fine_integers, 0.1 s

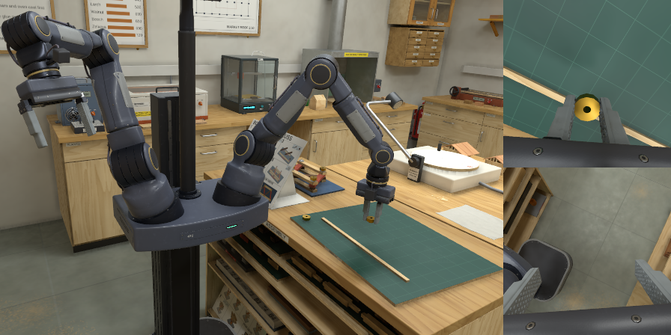R 256 -389 440, 35 20 -91, 50 -86 0, 110. L 357 483 99, 1 0 -100, 95 32 1, 27. Base. Camera 1159 -488 675, -80 50 -33, 51 86 4
25613,-38941,44006,-28694,-7767,-6093,11000,35694,48281,9870,18240,25448,91,2699,0,0,0

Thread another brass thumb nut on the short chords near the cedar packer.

25587,-38946,44011,-28693,-7765,-6093,11000,30346,50952,10406,14113,28035,30,1699,6,-1,0
